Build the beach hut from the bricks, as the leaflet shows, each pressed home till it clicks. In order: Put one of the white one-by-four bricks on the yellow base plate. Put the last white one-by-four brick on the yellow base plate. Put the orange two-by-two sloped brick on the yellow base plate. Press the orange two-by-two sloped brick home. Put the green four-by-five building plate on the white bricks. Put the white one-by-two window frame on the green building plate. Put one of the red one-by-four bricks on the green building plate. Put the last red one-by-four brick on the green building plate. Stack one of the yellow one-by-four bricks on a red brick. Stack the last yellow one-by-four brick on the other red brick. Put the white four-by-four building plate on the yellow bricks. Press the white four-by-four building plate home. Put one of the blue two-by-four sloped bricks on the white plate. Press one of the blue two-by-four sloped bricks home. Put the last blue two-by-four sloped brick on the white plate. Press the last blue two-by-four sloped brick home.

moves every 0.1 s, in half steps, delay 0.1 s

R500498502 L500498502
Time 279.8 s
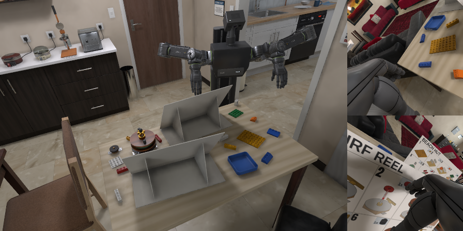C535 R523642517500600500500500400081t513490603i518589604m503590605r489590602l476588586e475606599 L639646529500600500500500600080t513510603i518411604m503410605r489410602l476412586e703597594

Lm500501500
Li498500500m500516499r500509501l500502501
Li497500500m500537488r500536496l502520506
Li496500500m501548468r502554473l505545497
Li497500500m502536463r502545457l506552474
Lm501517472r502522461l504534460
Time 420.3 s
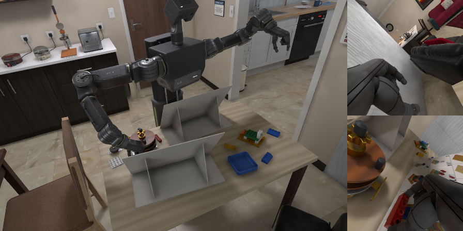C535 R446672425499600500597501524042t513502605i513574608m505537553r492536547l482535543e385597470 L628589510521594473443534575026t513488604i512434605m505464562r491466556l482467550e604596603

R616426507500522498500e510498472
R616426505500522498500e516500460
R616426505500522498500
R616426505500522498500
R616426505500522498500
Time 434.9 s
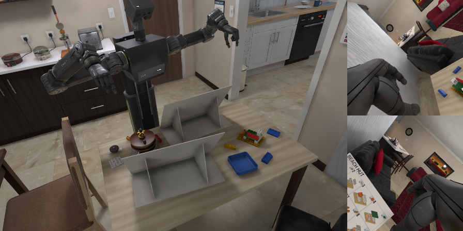C535 R424589433521594473558466426056t513493604i513585605m505536562r492533555l482533550e340596480 L568589547521594474442534574026t513488604i512434605m505464562r491466556l482467550e543595640

B449480502
B456483502
B465486501
B475489501
B485494500
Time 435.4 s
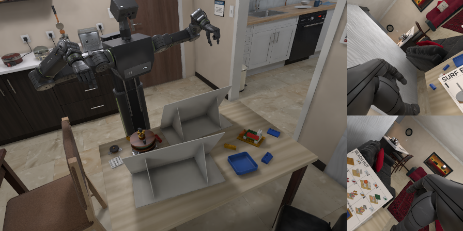C535 R405589444521594473559466427056t513493604i513585605m505536562r492533555l482533550e323596489 L550589559521594473442534574026t513488604i512434605m505464562r491466556l482467550e526595651

B493496500
B497489500
B495475501
B492460501
B489449500
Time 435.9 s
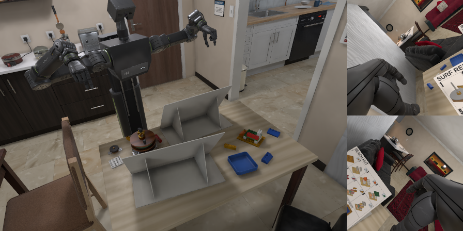C535 R398589441520594473559466427056t513493604i513585605m505536562r492533555l482533550e311596487 L542590556520594474441533573026t513488604i512434605m505464562r491466556l482467550e514595649

B489445500
B489448500
B491456500
B493469500
B497485501
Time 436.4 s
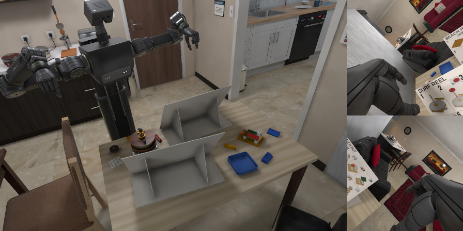C535 R373590429522594474559466427056t513493604i513585605m505536562r492533555l482533550e290596476 L517589544522594474441534574026t513488604i512434605m505464562r491466556l482467550e492595638

hold
hold
hold
hold
hold
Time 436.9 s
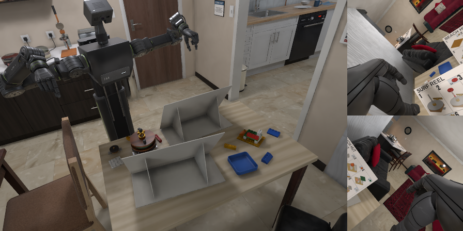C535 R374589430521594473559466427056t513493604i513585605m505536562r492533555l482533550e289596475 L518590545521594474441534573026t513488604i512434605m505464562r491466556l482467550e491595638

hold
hold
hold
hold
hold
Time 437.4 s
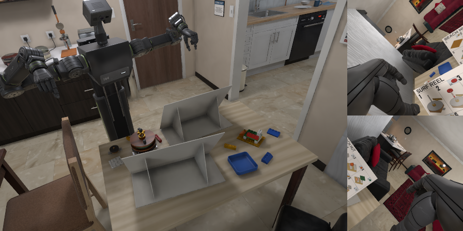C535 R374589429521594473559466427056t513493604i513585605m505536562r492533555l482533550e289596475 L518589544521594474441534573026t513488604i512434605m505464562r491466556l482467550e491595638

hold
L482498486502500500500t500505500i501495500
L466498466504502500500t500510500i501489500
L439498439508504500500t500515500i500484500
L421500421510504500500t500514500i500486500
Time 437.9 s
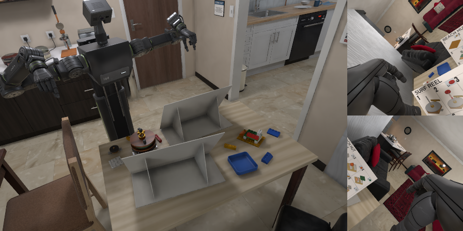C535 R374589429521594473559466427056t513493604i513585605m505536562r492533555l482533550e289596475 L514589541521594475441533574036t513494605i513426605m505464562r491466556l482467550e492593636

L407500407510504498500
L403500403510506498500e535414402
L401510403510506500500e521400394
L403520405512506500500e505386396
L407540409512506498500e491386394
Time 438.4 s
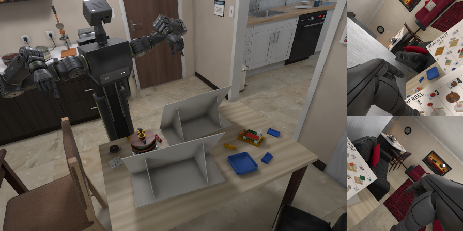C535 R374589429521594473559466427056t513493604i513585605m505536562r492533555l482533550e289596475 L494590521521596482444527579054t513506605i513415605m505464562r491466556l482467550e500577618

L413556413512506498500e479390392
L421576421510506498500e467400390
L427588429510506500500e463418382
L433596433510506500500e469448374
L435600435512506500500e475478364
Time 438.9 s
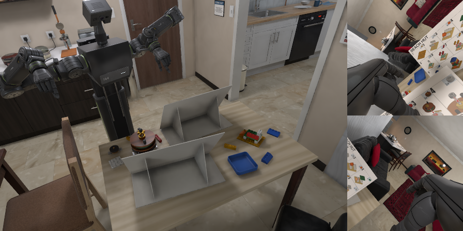C535 R373589429521594473559466427056t513493604i513585605m505536562r492533555l482533550e289596475 L477605503522597490448520583054t513506605i513415605m505464562r491466556l482467550e495554594

L435604435510506500500e477502356
L435604435510506498500e473518356
L437608439510506498500e471532360
L442612442510506498500e471546370
L452618452510506500500e471560382
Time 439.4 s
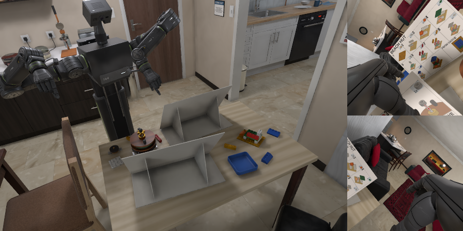C535 R373589429521594474559466427056t513493604i513585605m505536562r492533555l482533550e289596475 L463627489524597498451514586054t513506605i513415605m505464562r491466556l482467550e488553564

L462624462510506500500e473570396
L474632476510506498500e485584414
L486636486510506498500e493598430
L494638496510506498500e496602442
L498638500510506498500e494600452
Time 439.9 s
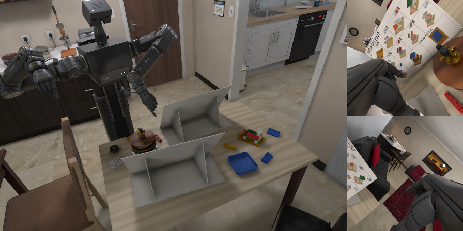C535 R373589429521594474559466427056t513493604i513585605m505536562r492533555l482533550e289596475 L456658482526596507455506589054t513506605i513415605m505464562r491466556l482467550e482572539

L500634502510506498500e496610462
L500626502510506498500e502614476
L502604504508504498500
L502578504e502576494
L502544504502502500500e502546500
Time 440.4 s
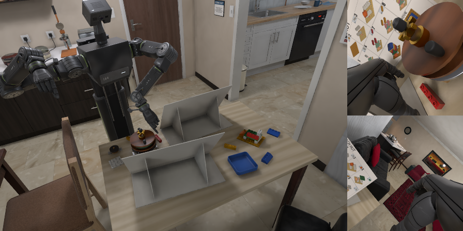C535 R373589429521594474559466427056t513493604i513585605m505536562r492533555l482533550e289596476 L456681482528595512458501591054t513506605i513415605m505464562r491466556l482467550e482590534

Le504528504
hold
hold
hold
hold
hold
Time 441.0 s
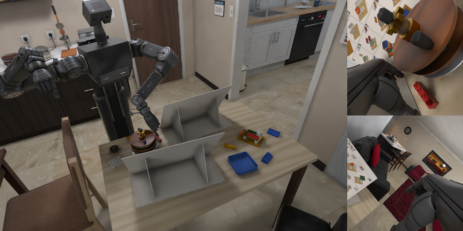C535 R373589429521594474559466427056t513493604i513585605m505536562r492533555l482533550e289596475 L456685482528595513459500591054t513506605i513415605m505464562r491466556l482467550e482596534

L502498504
hold
L502498504
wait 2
L504508502496494506500
L508518498492486512500e516532518
L514528498488480520500e524548528
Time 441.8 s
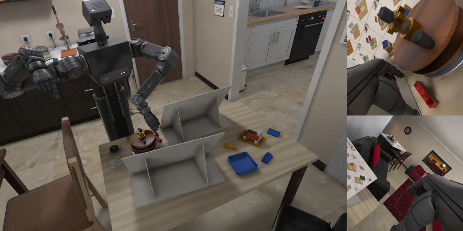C535 R373589429521594474559466427056t513493604i513585605m505536562r492533555l482533550e289596475 L456685482527595512458500591054t513506605i513415605m505464562r491466556l482467550e483596534

L516534496486478522500e526554534
L514538500488484520500
L510538500490488518500
L504538504492494512500
L502532502492498510500
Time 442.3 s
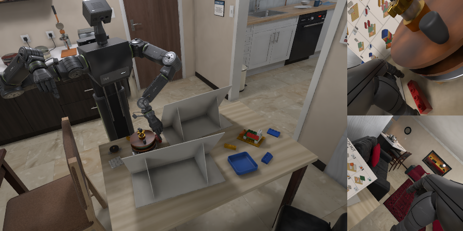C535 R373589429521594474559466427056t513493604i513585605m505536562r492533555l482533550e289596475 L458693481512599508447500585054t513506605i513415605m505464562r491466556l482467550e487606540

L500522502
L502510504
hold
Lt500498500i500502500
Lt500495500i500504500
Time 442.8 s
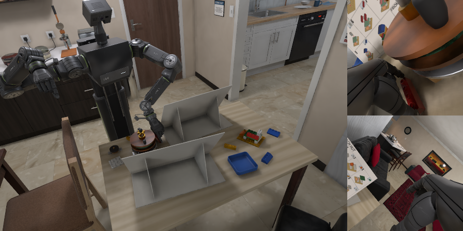C535 R373589429521594474559466427056t513493604i513585605m505536562r492533555l482533550e289596476 L459697481507600504446500584054t513506605i513415605m505464562r491466556l482467550e488610542

Li500504500
Lt500496500i500504500
Lt500496500i500505500
Lt500496500
Lt500496500i500504500
Lt500496500i500505500
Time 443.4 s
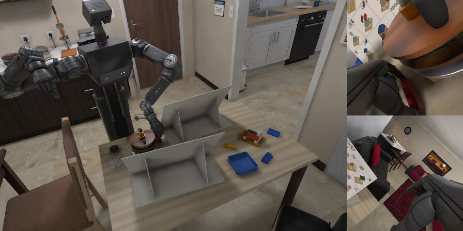C535 R373589429521594474559466427056t513493604i513585605m505536562r492533555l482533550e289596476 L459697481507600504446500584042t513498605i513424605m505464562r491466556l482467550e488610542

hold
Lt501487500i501513500m500500498r500500498l500499499
Lt501477499i501522499m500500497l501500498
Lt501475498i502524498r500500497
Lt501474497i502525497m500500497l501500498
Lt501474497m500500497r500500498l501500498
Lr500500498
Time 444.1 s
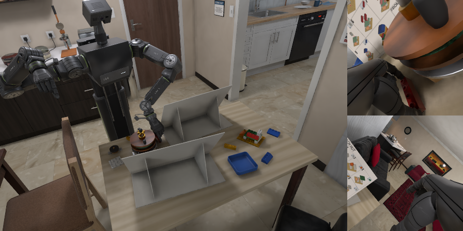C535 R373589429521594474559466427056t513493604i513585605m505536562r492533555l482533550e289596476 L459697481507600504446500584039t513496605i513426606m505464559r492467553l482467548e488610542

Lm500500497r500500498l500500498
hold
Lm500500498r500500498l500500498
L498496502502500498500
L494482506504500494500t502475497m500499498r500499498l500499498
L488464512510500488500e490470480
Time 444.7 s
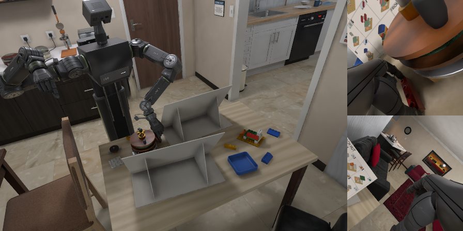C535 R373589429521594474559466427056t513493604i513585605m505536562r492533555l482533550e289596476 L458697481508600505446500584038t512496605i513426606m505464554r492467550l482467544e488610542

L476444530516500486500e490456478
L464434548522500490500e492444480
L457420564520500506500r500499499l500499499e506420496
L459410570514498522500e522412522
L465402568506496536500
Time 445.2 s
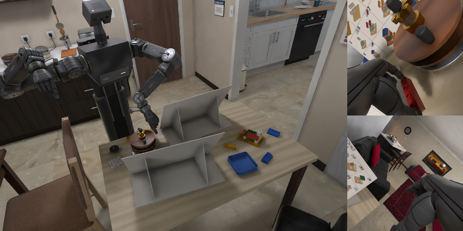C535 R373590429521594474559466427056t513493604i513585605m505536562r492533555l482533550e289596475 L452684490512598516446493584039t513496604i513426606m505463553r492465548l482466543e487600539

L469404562500494540500
L476420550496496534500t502475498r500499499
L482440536496496526500
L490464522498498516500
hold
